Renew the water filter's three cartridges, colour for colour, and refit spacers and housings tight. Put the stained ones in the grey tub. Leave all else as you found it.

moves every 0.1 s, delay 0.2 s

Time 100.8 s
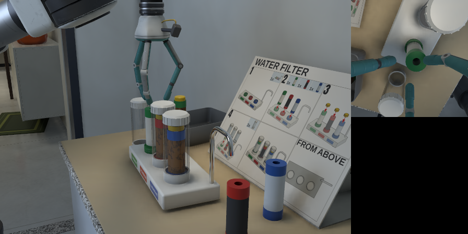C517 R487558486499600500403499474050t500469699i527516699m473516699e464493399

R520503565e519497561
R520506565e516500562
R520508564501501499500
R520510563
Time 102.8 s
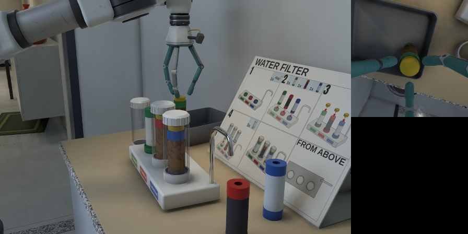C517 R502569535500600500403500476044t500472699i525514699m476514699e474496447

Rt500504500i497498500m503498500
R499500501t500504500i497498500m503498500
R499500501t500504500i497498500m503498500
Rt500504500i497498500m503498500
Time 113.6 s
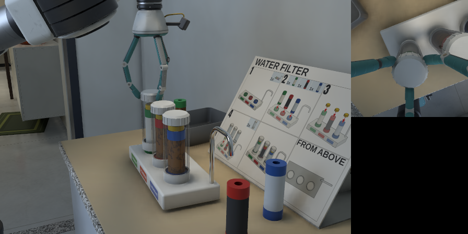C517 R484555479500600500448500415050t500470699i527515699m472516699e462498392

R498499500500550500500
R497499500500561500500e496494497
R497499500500567500500e495490498
R497499501500570500500
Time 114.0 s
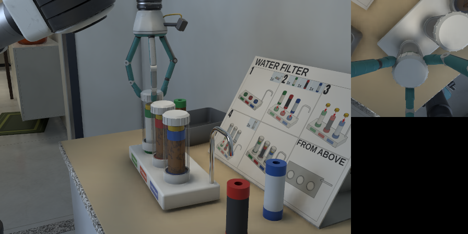C517 R485555479500600500410500456050t500470699i527515699m472517699e461495392

R497499501500570500500i470490491m527485491e495490498
R497499501500571500500
R498499501500570500500e494488499
R498499502500570500500
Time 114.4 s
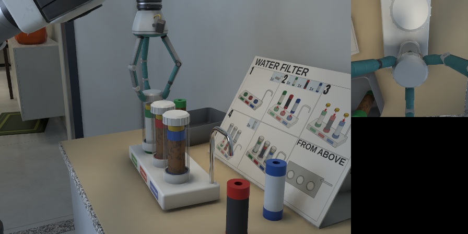C517 R484555479500600500407500538050t500470699i527515699m472516699e459491391

R498499502500570500500
R498499502500570500500e495491499
R498499502500570500500
R499499502500570500500e493488498
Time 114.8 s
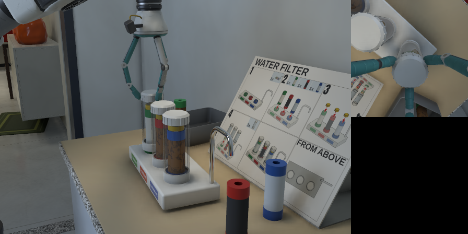C517 R484556479500600500467500594050t500470699i527516699m472516699e458487392

R499499502500570500500
R499499502500570500500e493488499
R500499502500570499500
R500499501500570499500e492487500
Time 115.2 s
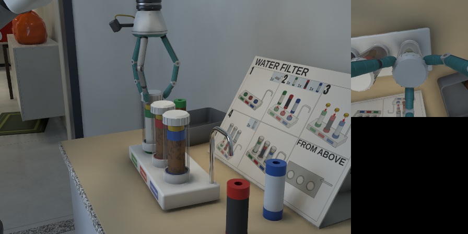C517 R484556479499600500550500587050t500470699i527516699m472516699e456482392

R500499501500570500500
R500499501500570500500e492486501
R500499501500570500500
R500499500500570499500e491485502
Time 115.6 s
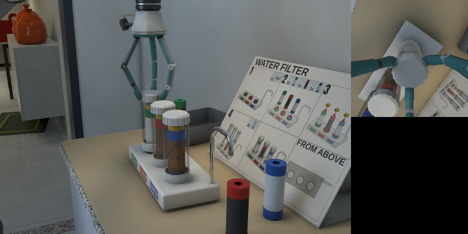C517 R484556479499600500598500520050t500470699i527516699m472516699e453477393

R500499500500570500500
R500499500500568500500m528487491e496495500
R500499499500561500500
R499499499500550500500
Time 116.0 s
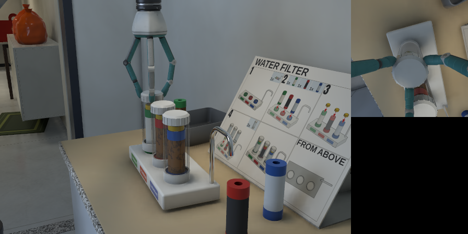C517 R484556480500600500585500448050t500470699i527516699m472516699e451473395

R499499499500532500500
hold
hold
hold
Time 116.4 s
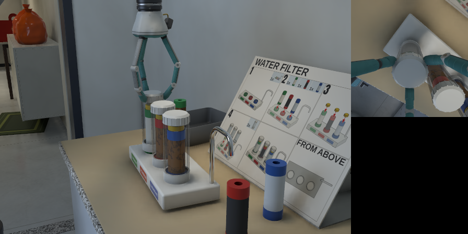C517 R484556480500600500545501411050t500470699i527516699m472517699e450471395

hold
R499499500500500500500
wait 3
R498499499500498500500t500512497i481494495m517492495
R498499499499495500500t500502500i497499500m503499500
R498499499499487500500t500499500i501500500m499500500
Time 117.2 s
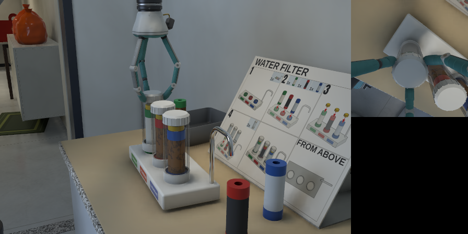C517 R484556480500600501544501410050t500470699i527516699m471517699e450471395

R498499499500477500500t500499500i501501500m499501500
R498500499500459500500t500499500i501501500m499502500
R499500500500442500500t500498500i502501500m498502500e507515494
R499499501500432500500t500495500i504502500m497502500
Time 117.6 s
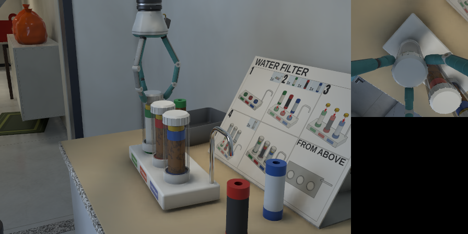C517 R484556479500600500565500424055t500467699i529517700m470517699e451474394

R499499501500428500500t500494500m498501500
R499499501500428500500t500496500e508517495
R498499501500428500500t500499500
R498499501500428500500e506515495
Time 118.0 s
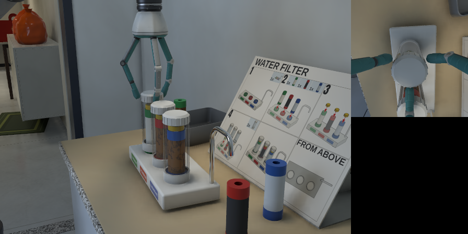C517 R484556479500600500600500499063t500461699i533519700m468519699e454480393

R498499501500427500500
R499499501500427499500e506515497
R499499501500427500500
R499499501500427500500e505513498
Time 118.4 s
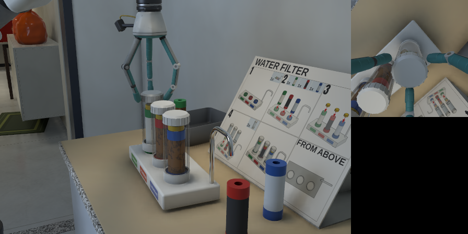C517 R484556479500600500564500577063t500461699i533519700m468519699e456484392

R499499500500428500500
R499499500500428500500
R498498501500428500500e504512497
R498499501500427500500
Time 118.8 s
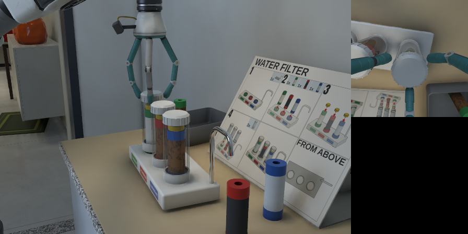C517 R484556479500600500481500598063t500461699i533519700m468519699e458489391

R498499501500427499500
R498499501500427499500e504513498
R499499501500427499500
R499498501500427500500e503511498
